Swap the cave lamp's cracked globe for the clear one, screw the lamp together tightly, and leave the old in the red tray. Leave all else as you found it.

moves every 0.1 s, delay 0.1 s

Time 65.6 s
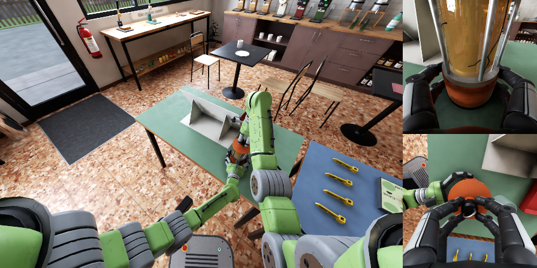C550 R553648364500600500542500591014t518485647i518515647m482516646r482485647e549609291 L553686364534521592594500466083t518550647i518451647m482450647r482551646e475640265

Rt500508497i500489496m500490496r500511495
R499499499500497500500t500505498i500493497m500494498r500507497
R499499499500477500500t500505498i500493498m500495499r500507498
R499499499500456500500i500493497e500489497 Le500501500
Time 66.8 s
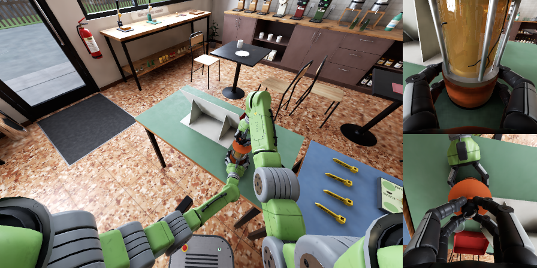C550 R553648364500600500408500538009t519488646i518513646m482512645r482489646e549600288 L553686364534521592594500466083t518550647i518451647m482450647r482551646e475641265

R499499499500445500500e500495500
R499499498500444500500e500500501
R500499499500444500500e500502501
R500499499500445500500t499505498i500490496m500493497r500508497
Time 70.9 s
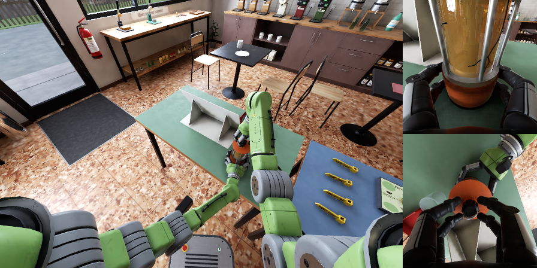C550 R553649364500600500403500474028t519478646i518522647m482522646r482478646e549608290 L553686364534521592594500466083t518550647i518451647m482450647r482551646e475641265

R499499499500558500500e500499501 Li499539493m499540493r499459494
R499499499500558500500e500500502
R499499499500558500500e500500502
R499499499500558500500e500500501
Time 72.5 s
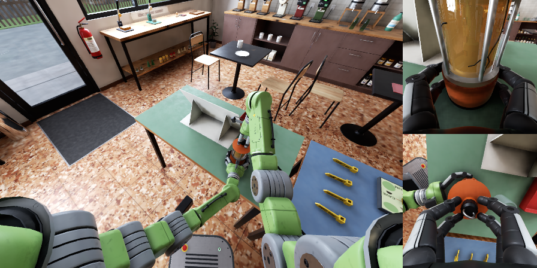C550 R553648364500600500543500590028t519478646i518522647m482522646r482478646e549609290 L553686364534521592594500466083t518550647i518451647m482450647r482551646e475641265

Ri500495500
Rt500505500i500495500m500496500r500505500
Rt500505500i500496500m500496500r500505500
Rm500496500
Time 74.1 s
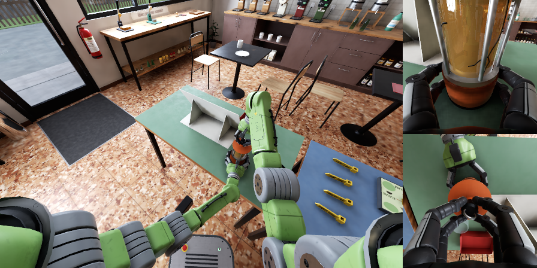C550 R553649364500600500413500549008t519488645i518512646m482511645r482488645e549601288 L553686364534521592594500466083t518550647i518451647m482450647r482551646e475641265

R499498499500445500500i500489495m500493497
R499497499500444500500t500505498r500509496e500494500
R499497499500444500500
R499498499500445500500e500500501
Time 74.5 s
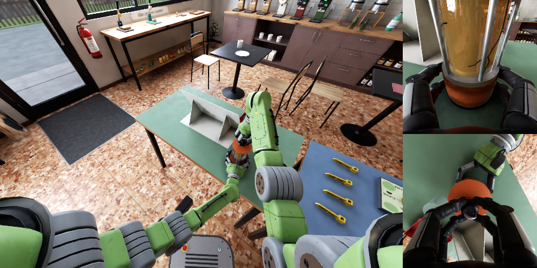C550 R553648364500600500405500467008t519488645i518512646m482511645r482488645e549598288 L553686364534521592594500466083t518550647i518451647m482450647r482551646e475641265

R499498499501444499500t500506498i500488495m500492497r500511496
R499497499501444499500e500499501
R499497499500444500500e500501502
R500498499500445500500t499505498i500489496m500493497r500510496e500502502 Le502497501
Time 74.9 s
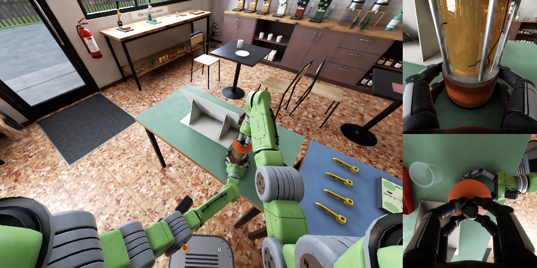C550 R553648364500600500461500408008t519488646i518512646m482511645r482488646e549597288 L553685364534521592594500466083t518550647i518451647m482450647r482551646e475641265

R499498499500444500500t499504498i500490496m500494497r500508496e500500502 Li499539493m499540493r499459494
R499497499500444500500t499503498i500491496m500495498r500507497e500500502 Li499539493m499540493r499459494
R499497499500444500500t500502499i500492497m500496499r500506498 Li499539493m499540493r499459494
R499497499500444500500m500496498e500498501 Li499539493m499540493r499459494
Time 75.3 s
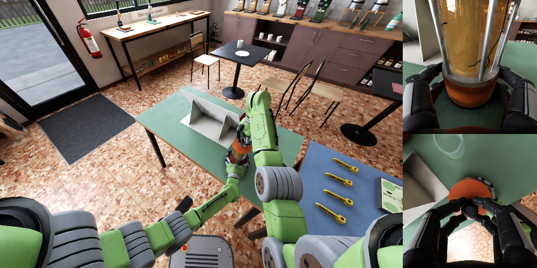C550 R553648364500600500543500410009t518488645i518513646m482512645r482488646e549598288 L553686364534521592594500466083t518550647i518451647m482450647r482551646e475641265

R499497499500444500500t500505498i500489495m500493497r500509496e500500501 Li499539493m499540493r499459494
R499498499500445500500e500500501 Li499539493m499540493r499459494
R499497499500445500500e500499501 Li499539493m499540493r499459494
R499497499500444500500 Li499539493m499540493r499459494
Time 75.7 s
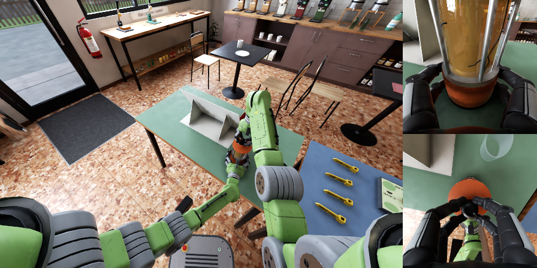C550 R553648364500600500598500482009t519488645i518512646m482511645r482488646e549597288 L553686364534521592594500466083t518550647i518451647m482450647r482551646e475641265

R498497499500448500500e500498501 Li499539493m499540493r499459494
R498497499501468500500 Li499539493m499540493r499459494
R499497499501489500500m500493497 Li499539493m499540493r499459494
R499497499500498500500r500510496 Li499539493m499540493r499459494
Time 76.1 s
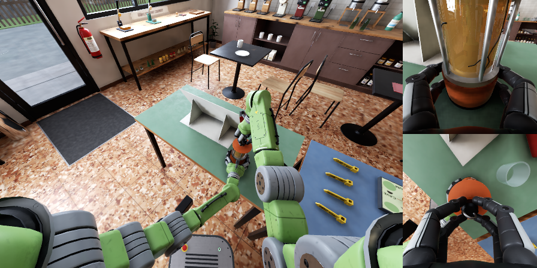C550 R553647364500600500595500531008t519488645i518512646m482511645r482488646e549597287 L553685364534521592594500466083t518550647i518451647m482450647r482551646e474641264

Li499539493m499540493r499459494
Li499539493m499540493r499459494
Rt500504498i500491497m500494498r500507497 Li499539493m499540493r499459494
R498497499500502500500t500501499i500497499m500498499r500502499 Li499539493m499540493r499459494
R498497499500505500500t500499500i500501500m500501500r500499500 Li499539493m499540493r499459494
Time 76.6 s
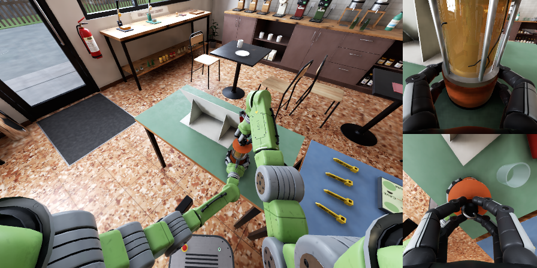C550 R553647364500600500595500532008t519488645i518512646m482511645r482488646e549597287 L553685364534521592594500466083t518550647i518451647m482450647r482551646e474641264

R499497499500512500500t500499500i500501500m500501500 Li499539493m499540493r499459494
R499498498500522500500t500498500i500502500m500501500r500498500 Li499539493m499540493r499459494
R499499498500537500500t500497500i500503500m500502500r500497500 Li499539493m499540493r499459494
R499500499500549500500t500494500i500507500m500505500r500493500 Li499539493m499540493r499459494
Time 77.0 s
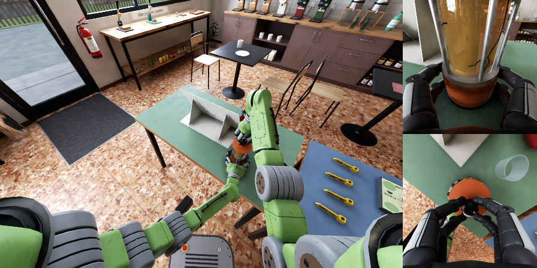C550 R553647364500600500600500506013t519485646i518514646m482515646r482486646e549598288 L553685364534521592594500466083t518550647i518451647m482450647r482551646e475641265

R499500499500555500500t500493500i500508500m500507500 Li499539493m499540493r499459494
R499500498500556500500t500495501i500508501r500494501 Li499539493m499540493r499459494
R499500499500556500500i500504501m500504501 Li499539493m499540493r499459494
R499500499500556500500i500501501 Li499539493m499540493r499459494
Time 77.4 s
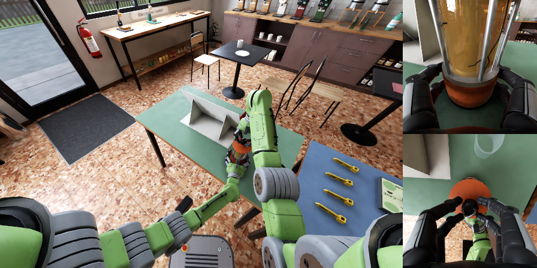C550 R553647364500600500579500439027t519479646i518521646m482521646r482480646e549602289 L553685364534521592594500466083t518550647i518451647m482450647r482551646e475641265

R499499499500556499500i500499500 Lt501478498i499539493m499540493r499459494
R499499499500556499500 Li499539493m499540493r499459494
R499499499500556500500e500502502 Li499539493m499540493r499459494
R499499499500556500500 Li499539493m499540493r499459494
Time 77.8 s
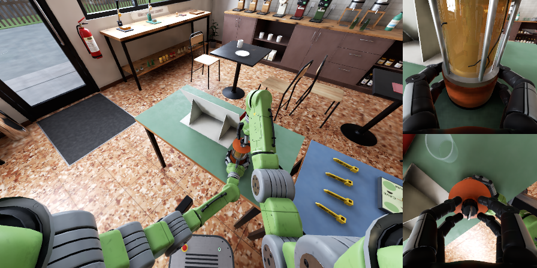C550 R553647364500600500495500400028t519478647i518522647m482522647r482478647e549607290 L553685364534521592594500466083t519550647i518451647m482450647r482551646e475641265

R499499499500557500500e500500501 Li499539493m499540493r499459494
R499500499500557500500e500499500 Li499539493m499540493r499459494
R499500499500556500500e500498500 Li499539493m499540493r499459494
R499499499500556500500e500500501 Li499539493m499540493r499459494
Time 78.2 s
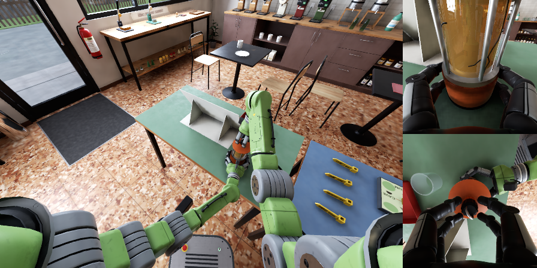C550 R553648364500600500428500431028t519478647i518522647m482522647r482478647e549607290 L553686364534521592594500466083t519550647i518451647m482450647r482551646e475641265

R499499499500556500500e500500501 Li499539493m499540493r499459494
R499499499500556500500e500500501 Li499539493m499540493r499459494
R499499499500556500500e500500501 Li499539493m499540493r499459494
R500499499500556500500e500500501
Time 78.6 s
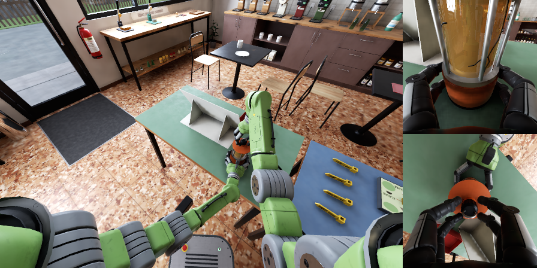C550 R553648364500600500400500508028t519478647i518522647m482522647r482478647e549607290 L553686364534521592594500466083t519550647i518451647m482450647r482551646e475641265

R500499499500557500500e500500500
R499499499500557500500e500500501
R499499499500556500500e500500501
R499499499500556500500e500500500
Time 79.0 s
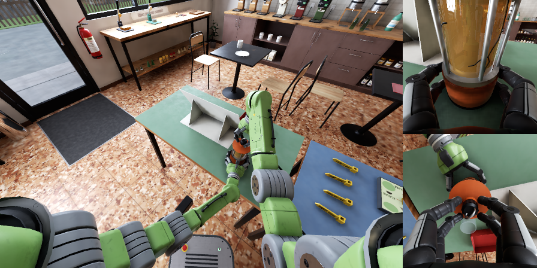C550 R553648364500600500450500586028t519478647i518522647m482522647r482478647e549607290 L553686364534521592594500466083t519550647i518451647m482450647r482551646e475641265

R499499499501556500500e500500500
R499499499501552500500
R499499499500533500500e500501501
hold
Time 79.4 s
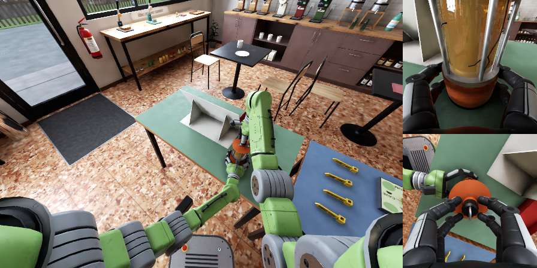C550 R553648364500600500525500597028t519478647i518522647m482522647r482478647e549608290 L553686364534521592594500466083t519550647i518451647m482450647r482551646e475641265

hold
hold
Rt500505500i500494500m500495500r500505500
hold
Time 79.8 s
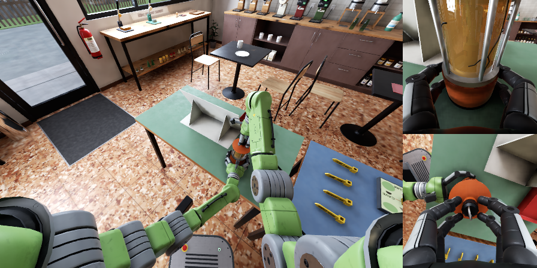C550 R553648364500600500529500596028t519478647i518522647m482522647r482478647e549608290 L553687364534521592594500466083t519550647i518451647m482450647r482551646e475641265

Rt499505500m500495500r500505500
Rt499505500i500495500m500495500r500506500
Rt500503499i500495499m500496499r500505499
Rt500510496i500484494m500485494r500515494
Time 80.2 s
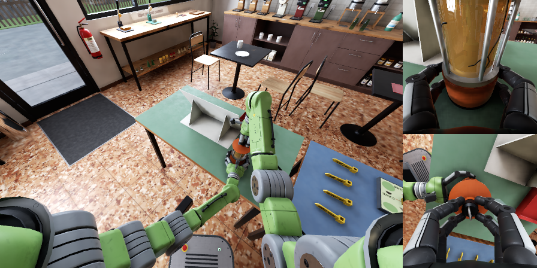C550 R553648364500600500529500596015t518485647i518516647m482516647r482484647e549608290 L553687364534521592594500466083t519550647i518451647m482450647r482551646e475641265

Rt500511495i500482492m500484493r500517492
Rt500509496i500484493r500515493
R499498499500487500500m500488495
R499498499500464500500t500506498r500514494
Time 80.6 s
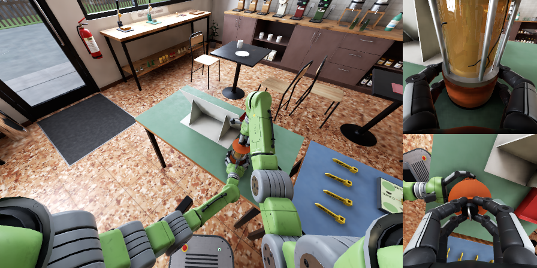C550 R553649364500600500527500596007t519490644i518512646m482512645r482487646e549608290 L553687364534521592594500466083t519550647i518451647m482450647r482551646e475641265

R499498499500447500500
R499498498500442500500m500489496
R499498499500442500500i500487494m500490496r500513495e500486497 Le500501501
R499498499500442500500t500504498i500488495m500491496r500512495
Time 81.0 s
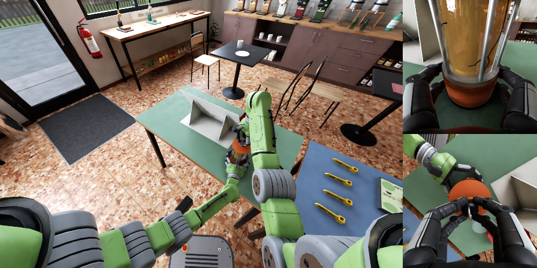C550 R553648364500600500442500582007t519490645i518512646m482511645r482487646e549603289 L553686364534521592594500466083t519550647i518451647m482450647r482551646e475641265

R499499499500441500500i500489496m500492497r500511496
R499499499501441500500t499503499i500490496m500493498r500510496
R499499499501442500500t499503499m500494498
R499499499500442500500
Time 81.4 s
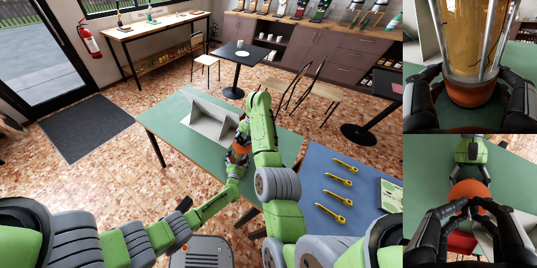C550 R553648364500600500402500518007t519489645i518513646m482511645r482486646e549600288 L553686364534521592594500466083t519550647i518451647m482450647r482551647e475641265

R499499499500441499500t500503499i500491497r500509497e500498501
R499499499500441499500m500495498e500503501
R499499499500442500500t500502499i500492497
R499499499500442500500m500496498r500508497e500499501
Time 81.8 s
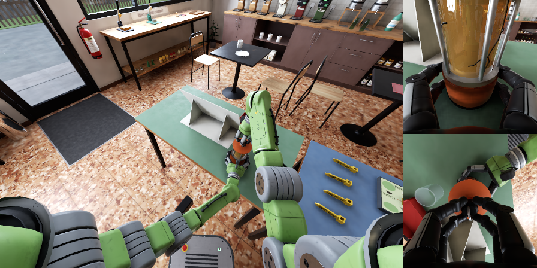C550 R553648364500600500424500435008t519489645i518513646m482511645r482486646e549598288 L553686364534521592594500466083t519550647i518451647m482450647r482551646e475641265

R499499499500442500500i500493497e500502501
R499499499500441500500t499502499
R499499499500441500500i500492496r500509496e500499501
R498499499500441500500t499503499i500490496m500494498r500510496e500504501 Le501498501
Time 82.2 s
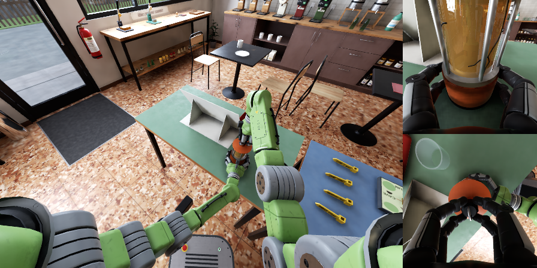C550 R553647364500600500513500401008t519489645i518513646m482512645r482486646e549597288 L553685364534521592594500466083t519550647i518451647m482450647r482551646e474641265

R498499499500442500500t500504499i500490496m500493498r500511496
R499499499500442500500t500505498i500488495m500491497r500513495e500499500
R498499498500441500500e500503501
R498499498500441500500t500504498i500489496m500493497r500511496e500502501
